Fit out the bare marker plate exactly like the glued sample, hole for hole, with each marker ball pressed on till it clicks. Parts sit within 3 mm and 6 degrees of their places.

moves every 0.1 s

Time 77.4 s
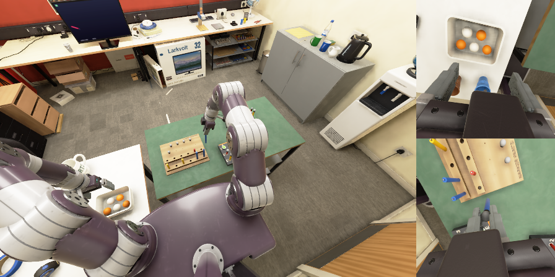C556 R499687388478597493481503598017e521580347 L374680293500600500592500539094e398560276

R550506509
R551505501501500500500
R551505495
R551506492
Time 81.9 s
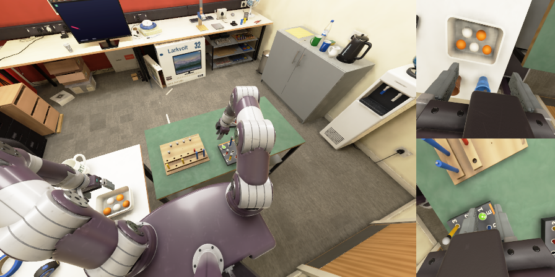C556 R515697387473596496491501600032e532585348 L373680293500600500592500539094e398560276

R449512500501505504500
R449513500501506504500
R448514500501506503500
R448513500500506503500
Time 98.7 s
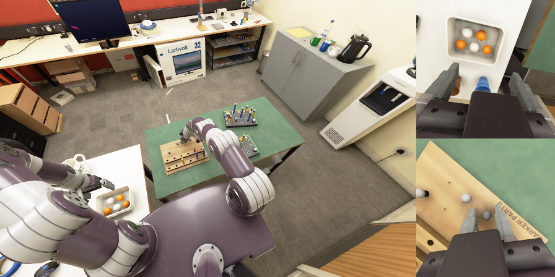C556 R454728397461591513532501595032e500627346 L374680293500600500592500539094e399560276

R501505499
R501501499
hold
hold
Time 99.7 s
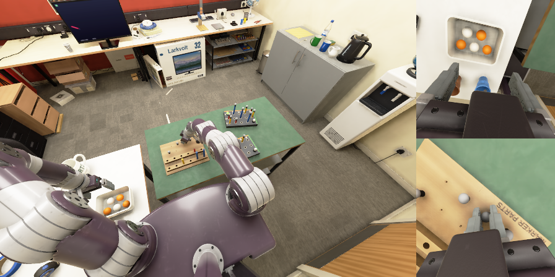C556 R453729398461591513533501595017e500629346 L374680293500600500592500539094e399560276

R502492498
R504485497500499501500e500480505
R510481490500497500500e503472504 Le500500501
R518478481500495500500
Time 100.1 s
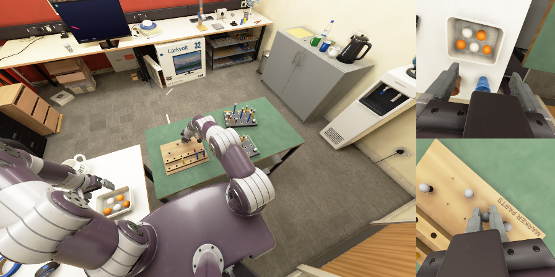C556 R456724395460591513530500595017e500622346 L374681293500600500592500539094e399561276

R527476472499493500500
R533476466499492500500
R533478465499493500500
R531482467498493500500
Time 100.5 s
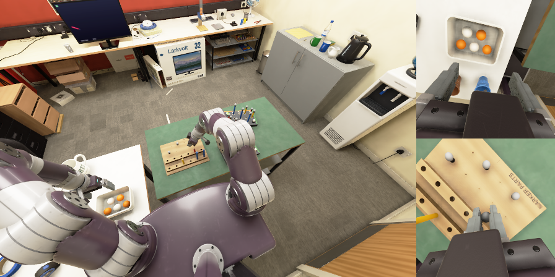C556 R468715383459591509521500598017e508606342 L373681293500600500592500539094e399561276

R525490474498494500500
R517497482499496500500
R509500491
R503500496
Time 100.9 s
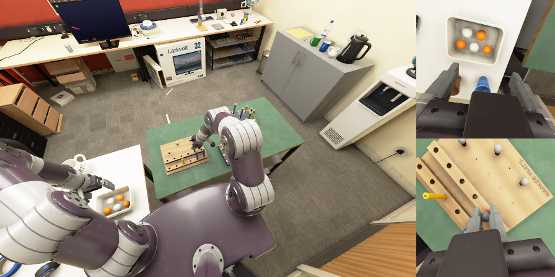C556 R475713375458591506516501599017e512601339 L373681293500600500592500539094e398561276

hold
hold
R502501499501499499500
R502503499
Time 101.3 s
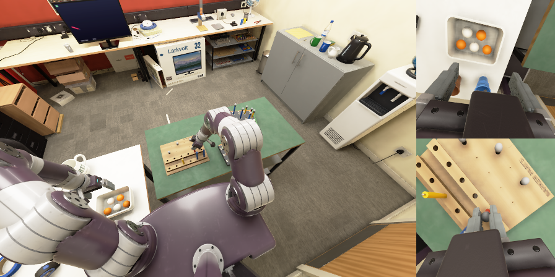C556 R476713375459591506515500599017e512601339 L373681293500600500592500539094e399561276

R501505499501500500500
R501506500
R501507500
R501507499
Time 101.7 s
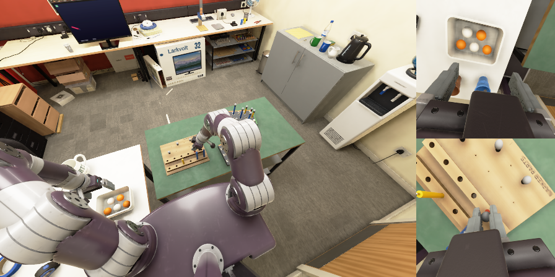C556 R476716375459591507515500599017e512604339 L373681293500600500592500539094e399561276

R501504499
hold
hold
R501497499
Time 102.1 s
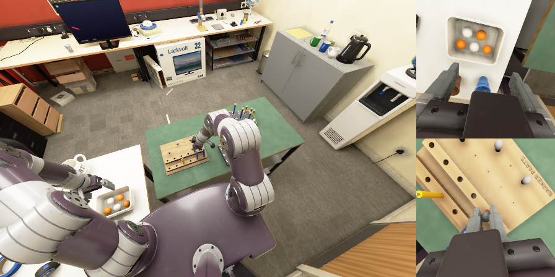C555 R476716376458591507515499599017e512604340 L373681293500600500592500539094e398561277

R501489499
R501478501
R505471502500501500500
R518472513500502500500
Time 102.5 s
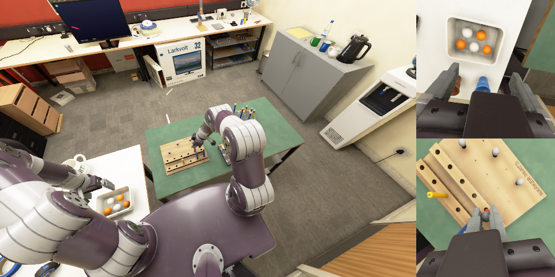C556 R477707377459591508516499599017e513597338 L374681293500600500592500539094e399561276

R531479525500503500500
R538484532500504500500
R540487533500504500500
R540488532500504499500
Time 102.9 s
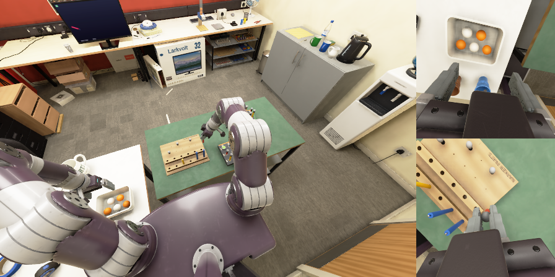C556 R493700390459591509521500598017e523592343 L373681293500600500592500539094e398561276

R540489531500504499500
R541488528501504500500
R543488525501505500500
R546488522500505499500
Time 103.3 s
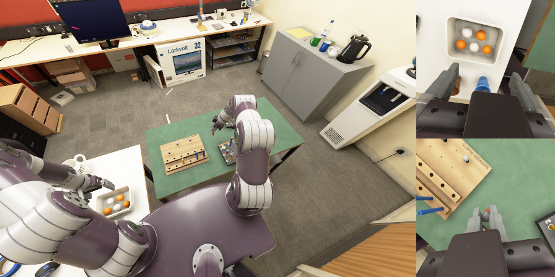C556 R511695402460591512528499596017e534593347 L373681293500600500592500539094e398561276

R547489518500504499500
R548488513500504500500
R549488508500504500500
R550488501500504499500
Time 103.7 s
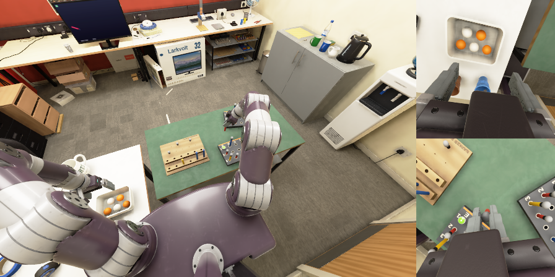C556 R533690408460591515533499594017e545593348 L373681293500600500592500539094e398561276

R550489497501504499500
R549490494500504500500
R549491491500504500500
R549497489500504500500
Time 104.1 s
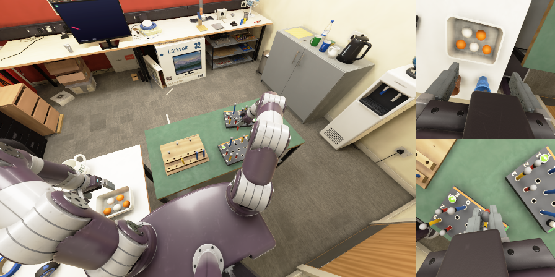C556 R554686405461590518539499592017e557591345 L373681293500600500592500539094e398561276

R548505489500504500500
R543517490500504499500
R536529492500504499500
R525536494500504499500
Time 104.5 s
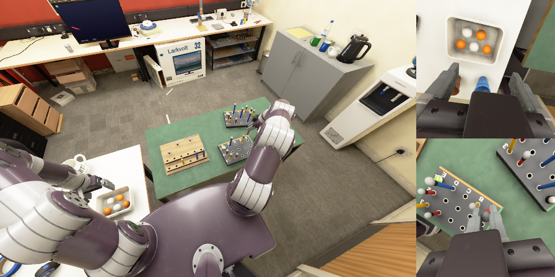C556 R572696402462591519544499590017e568599343 L373681293500600500592500539094e398561276

R514539496501504499500
R506532498501503499500
R501522498501502500500
R499511499
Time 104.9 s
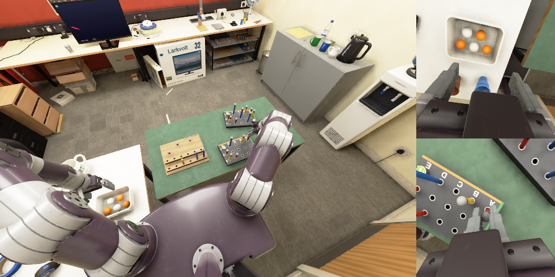C556 R575708401463590521548499588017e571611343 L373681293500600500592500539094e398561276

hold
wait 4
R499499499
hold
R499498498
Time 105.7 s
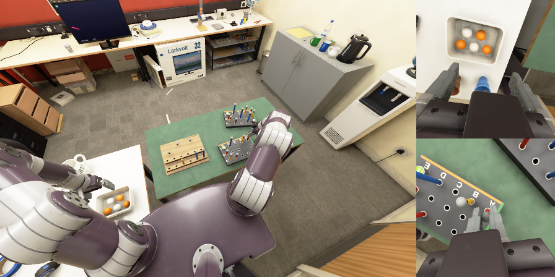C556 R574709401463590522548498588017e571611343 L373681293500600500592500539094e398561276

hold
hold
R500502500499500499500
R500505500
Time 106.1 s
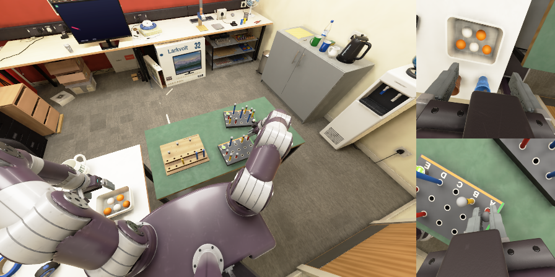C556 R574709401464591521548499588017e570612344 L373681293500600500592500539094e398561276

R499507499499500499500
R499509499
R500509499
R500509499
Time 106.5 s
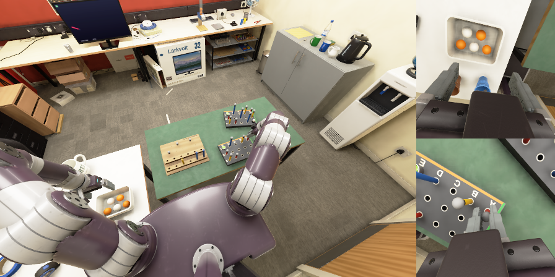C556 R574713402465591520548499588017e570615344 L373681293500600500592500539094e398561276

R500508499
R500507498
R500503499
hold
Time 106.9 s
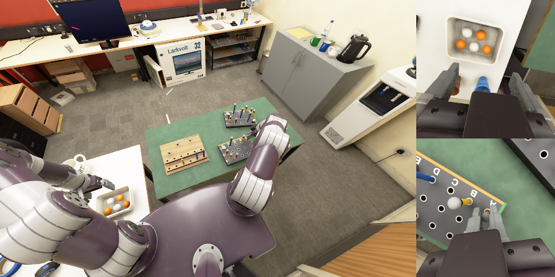C556 R574716402464591520548499588017e570618344 L373681293500600500592500539094e398561276

hold
hold
R499500499500500500515
hold
R500500499
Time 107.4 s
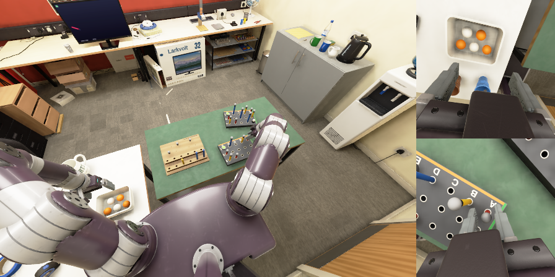C556 R574717401464591520548499588032e570619344 L373681293500600500592500539094e398561276

hold
hold
hold
R500492499
R499483499
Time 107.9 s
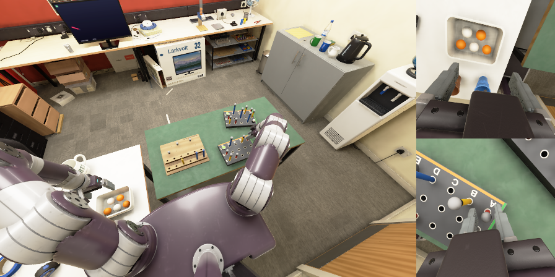C556 R574715402464591520548499588032e570617344 L373681293500600500592500539094e398561276

R497474499
R492468499500499499500
R477468499499498499500
R462472499499498499500
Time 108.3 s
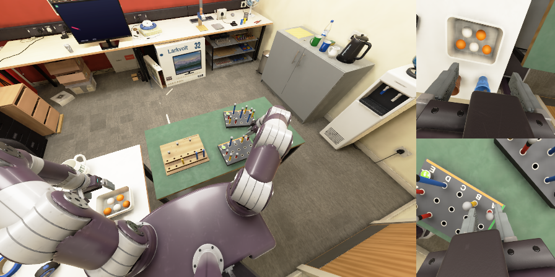C556 R569703402465592520547499588032e567604344 L373681293500600500592500539094e398561276

R451484499499497499500
R446496499499497500500
R445504499499497500500
R445509499499498500500
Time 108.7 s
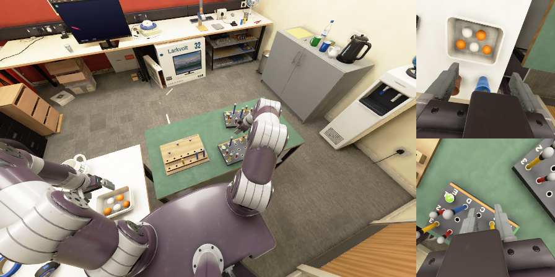C556 R547701401466593517543499590032e554597346 L373681293500600500592500539094e398561276

R446511499499498500500
R447512499499497499500
R446512499
R446512499500498500500
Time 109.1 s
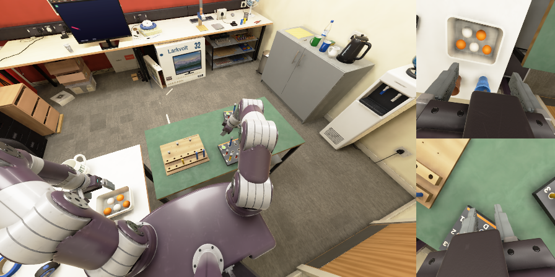C556 R524706401467593514540500591032e540599349 L373681293500600500592500539094e398561276

R447512500500497500500
R447512500500497499500
R446512500500498499500
R446513499500498500500
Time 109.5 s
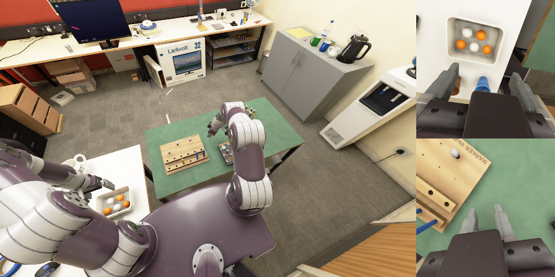C556 R500712401469594512537500593032e525605350 L373681293500600500592500539094e398561276

R447513499500498500500
R448513500500498500500
R451513500500498500500
R456513499500498500500
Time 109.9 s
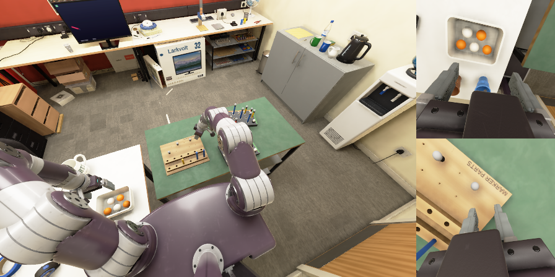C556 R478718401470595510534501594032e511613350 L374681293500600500592500539094e399561276

R467512499500498500500
R479510500500499500500
R490505500
R497501500
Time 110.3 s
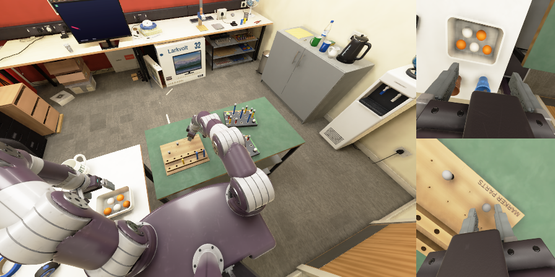C556 R467723401470595509532501595032e505621349 L374681293500600500592500539094e399561276

hold
hold
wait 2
R502499499
R503499500
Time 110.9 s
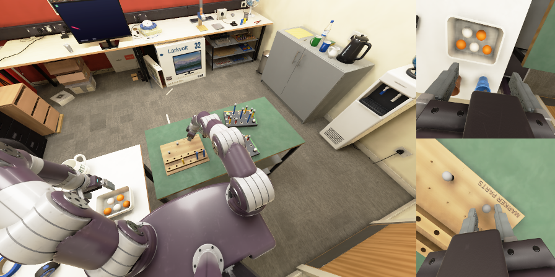C556 R467723401470595509532501595032e505621349 L374681293500600500592500539094e399561276

hold
hold
hold
R500510498
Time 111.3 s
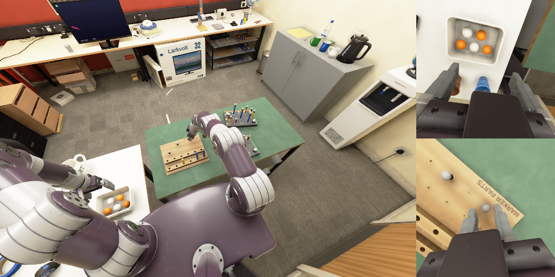C556 R467723401470595509532501595032e505621349 L374681293500600500592500539094e399561276

R500519498
R501518499
R501512499e500513500
R501506499
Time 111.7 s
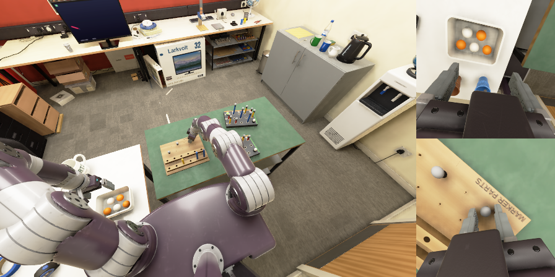C556 R467730401470595509532501595032e505628348 L374680293500600500592500539094e399560276

hold
hold
R501499499500500500468
hold
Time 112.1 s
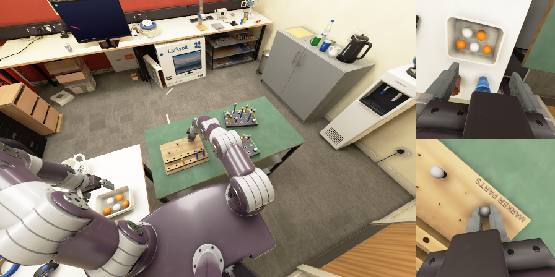C556 R467729401470595509532501595018e505628349 L374680293500600500592500539094e399560276

hold
hold
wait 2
R501492499
R503485497
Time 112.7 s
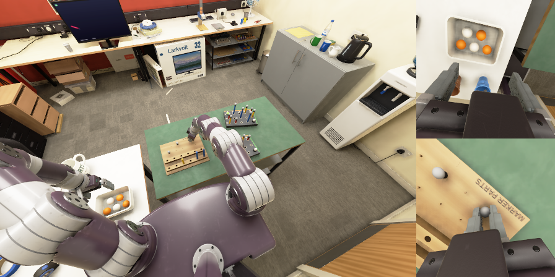C556 R467727401470595509532501595017e505627349 L374680293500600500592500539094e399560275

R507479490
R513475483
R519470475
R523467468
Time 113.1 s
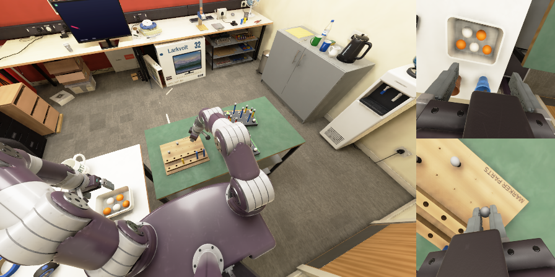C556 R474716393470595510533500595017e507610348 L374680293500600500592500539094e399560275

R526467466
R527467465
R526468465
R527470465
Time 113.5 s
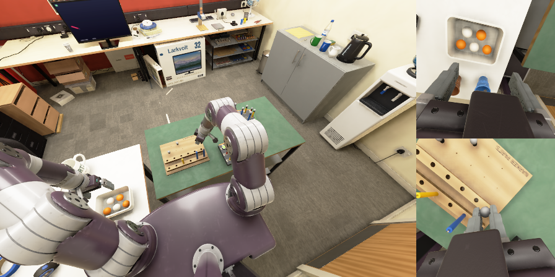C556 R485702378470595511533500595017e514590339 L373680293500600500592500539094e399560276

R526474465
R524480467
R519493475
R512504484
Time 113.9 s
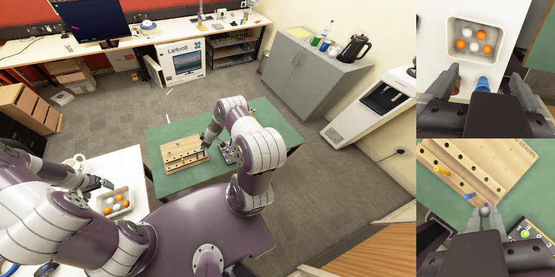C555 R494696367470595510532501595017e520580330 L373680293500600500592500539094e399560276

R506505492
hold
hold
hold
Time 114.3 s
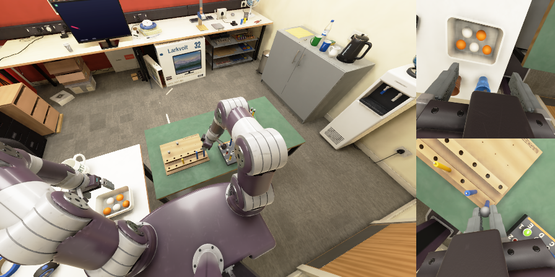C556 R495697365470595509532501595017e521581329 L373680293500600500592500539094e399560276

hold
R502503499501500500500
R502506499
R502507499
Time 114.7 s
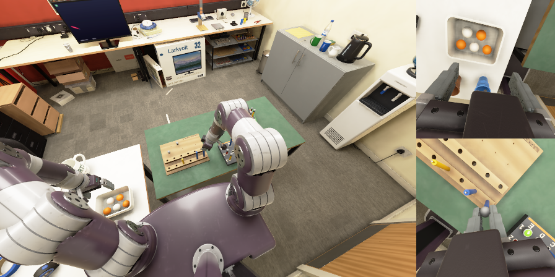C556 R495699365470595510532500595017e521582329 L373680293500600500592500539094e399560276

R501507499
R501507499
R501507499
R501505499
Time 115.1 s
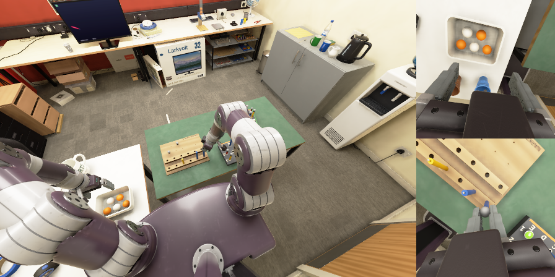C555 R495701366470595510532500595017e521585329 L373680293500600500592500539094e399560276

hold
hold
R501498498
R501491498
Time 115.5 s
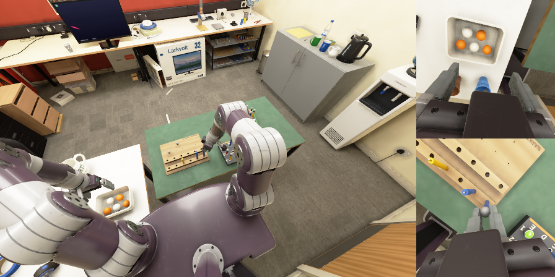C556 R495700365470595510532500595017e521585329 L373680293500600500592500539094e399560276

R501479500
R504469500
R514465502
R526465505
